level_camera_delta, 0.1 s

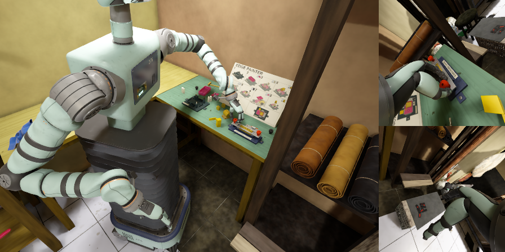R -110 659 308, 0 100 0, 95 0 -30, 81, tips 13 -10 103, 18 89 104, 3 90 105. L 243 669 853, -1 100 1, -70 -1 71, 18, tips 13 -24 104, 20 -54 105, 5 -55 105. Base. Camera 725, 0 64 77, 100 0 0

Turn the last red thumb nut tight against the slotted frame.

R501500500 L501499501500535500493t501491497i499503499m500505498 B500500500
